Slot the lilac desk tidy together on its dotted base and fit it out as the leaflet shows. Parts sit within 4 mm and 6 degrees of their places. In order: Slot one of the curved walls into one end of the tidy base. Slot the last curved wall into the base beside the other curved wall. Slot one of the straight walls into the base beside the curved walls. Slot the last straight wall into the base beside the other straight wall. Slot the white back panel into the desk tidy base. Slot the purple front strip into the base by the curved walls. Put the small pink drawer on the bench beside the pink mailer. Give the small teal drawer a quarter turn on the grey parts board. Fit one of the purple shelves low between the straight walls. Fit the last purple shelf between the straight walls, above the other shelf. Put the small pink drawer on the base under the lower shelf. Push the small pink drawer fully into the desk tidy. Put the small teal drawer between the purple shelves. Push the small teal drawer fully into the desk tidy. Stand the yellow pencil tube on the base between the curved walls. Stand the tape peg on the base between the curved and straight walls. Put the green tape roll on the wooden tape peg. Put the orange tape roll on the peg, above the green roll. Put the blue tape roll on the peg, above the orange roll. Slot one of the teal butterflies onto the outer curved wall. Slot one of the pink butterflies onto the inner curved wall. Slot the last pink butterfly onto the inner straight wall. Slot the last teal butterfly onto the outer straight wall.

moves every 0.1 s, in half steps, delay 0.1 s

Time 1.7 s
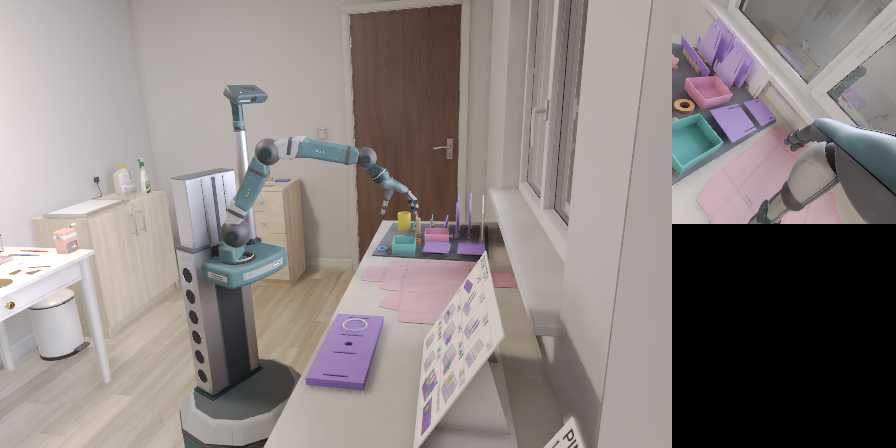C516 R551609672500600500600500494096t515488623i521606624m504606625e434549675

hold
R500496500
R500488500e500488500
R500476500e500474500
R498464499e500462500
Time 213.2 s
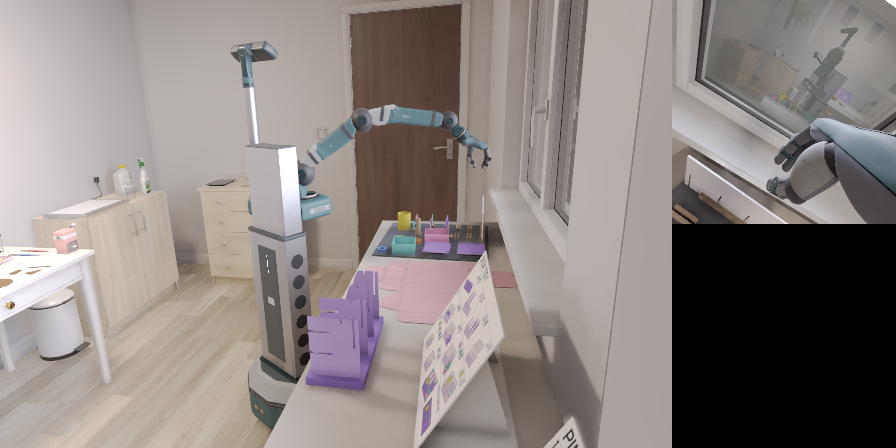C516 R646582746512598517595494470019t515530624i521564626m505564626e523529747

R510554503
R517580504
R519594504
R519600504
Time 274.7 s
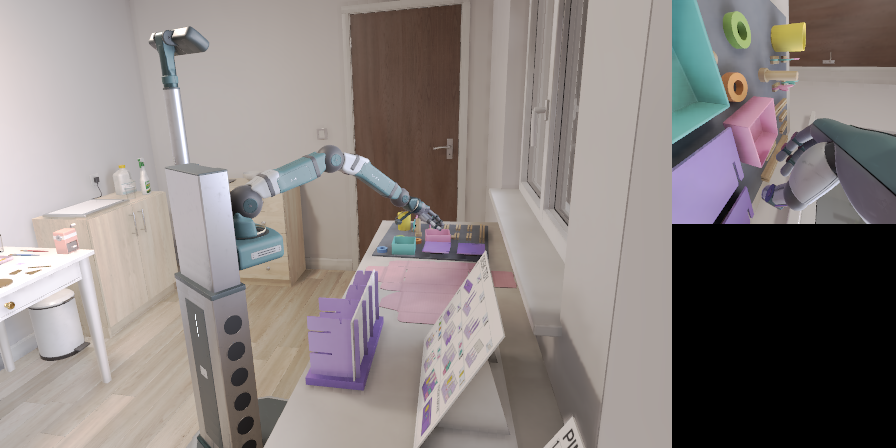C516 R598639717572567481527498596028t515520625i521569625m504556626e490556661

Rt500506500i500495500m500495500
Rt500506500i500495500
Rt500507500i500495500
Rt500507500i500495500
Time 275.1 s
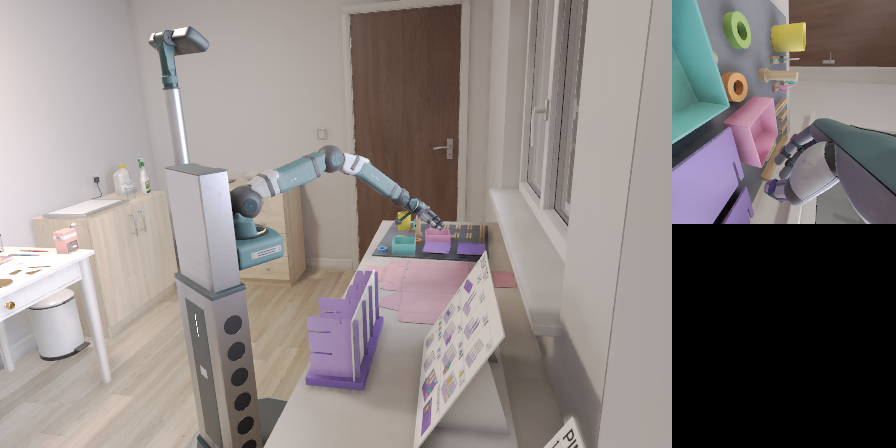C516 R598639717572567481527498596015t515527625i521563625m504551626e490556661

Rt500507500i500495500
Rt500506500i500495500
Rt500506500i500495500
Rt499503500i500499501
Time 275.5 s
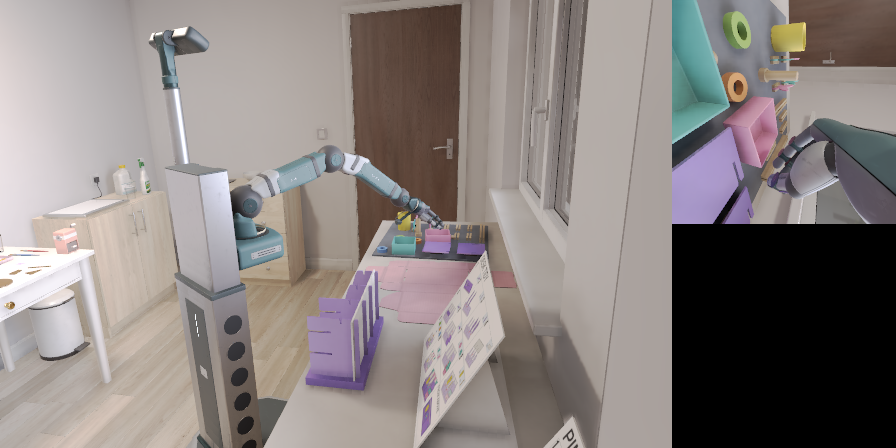C516 R598639717572567481527498596003t516535625i521557626m504550626e490556661

Rt499491502i501513503m499509502
Rt499473502i501530503m499522504
Rt501465500i500535500m500541502
Rt501466498i499533496m501545498
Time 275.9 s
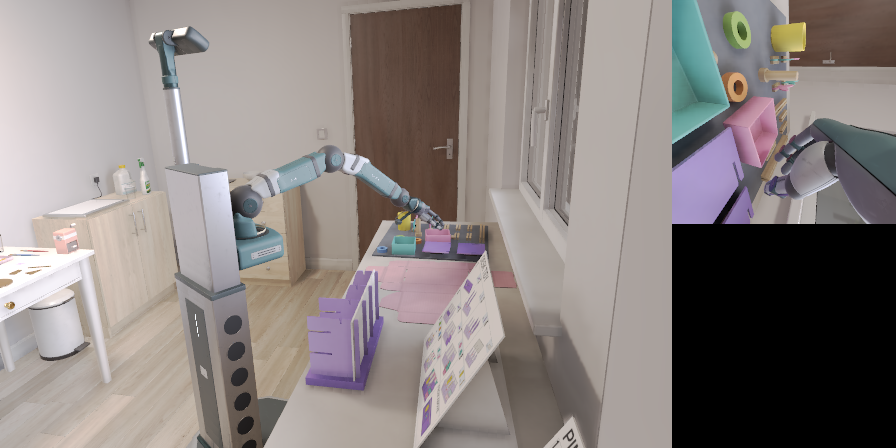C516 R598639717572567481527498596037t515520627i522578629m503567629e490556661

Rt501477497i499522495
Rt500485497
Rm500505499
Rm500502499
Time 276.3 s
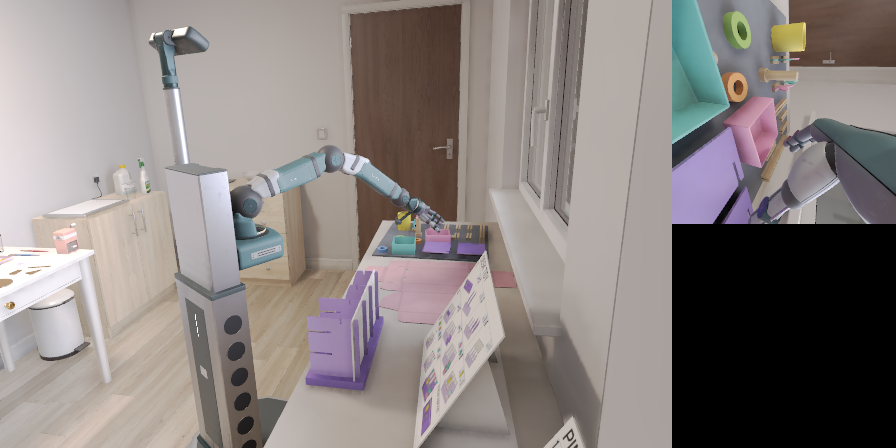C516 R598639717572567481527498596096t516492624i521603625m504604626e490556661

R498498499505504503500t500514501i500490500m500489499
R495492497515512510500t500516501
R490486493526522519500t500513501i501490500m500488500
R488482489537530524500t499511499i501490499m500488500
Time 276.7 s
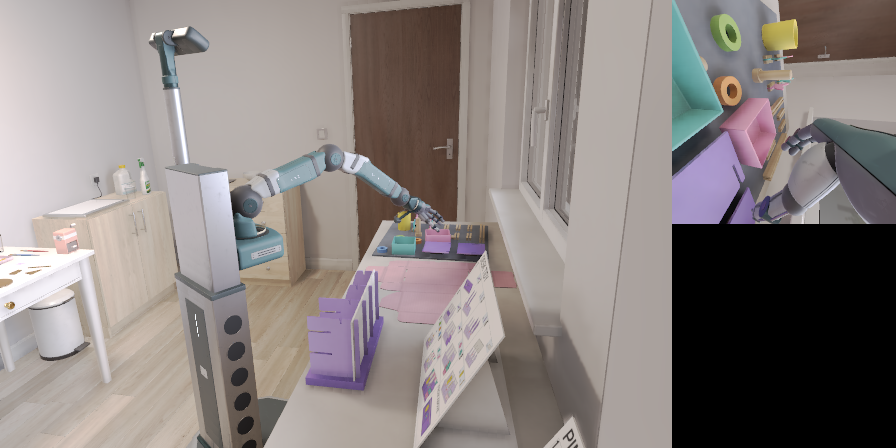C516 R597638717567572482534492594077t516502625i521593626m504595625e490555661

R486482488542534527500t499512500i500489500m500488500
R486482488544536528500t500513500i500489500m500488500
R485484487544536528500t500511500i500488500m500488500
R486482485542536527500t500509500i500488500m500488500
